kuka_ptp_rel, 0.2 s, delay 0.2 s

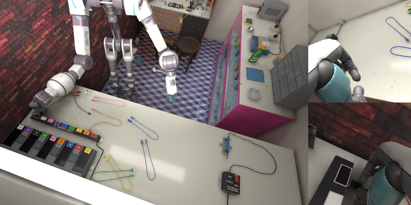R joints 40 0 16 74 -48 -101 87, 710 -460 15, 8 -5 -100, -35 -94 1, 2, tips 24 42 133, 27 73 135, 9 56 78. L joints 24 31 11 113 21 -97 18, 621 482 201, 0 1 -100, -94 -34 -1, 2, tips 24 -42 133, 27 -75 135, 9 -54 93. Torso joints 568. Base. Camera 1196 363 1102, -50 2 -86, -4 100 5

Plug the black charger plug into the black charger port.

R: GRIP(0.0)
R: SET_middle({middle_x 0.0, middle_y 0.0, middle_z 1.1})
L: GRIP(2.6)
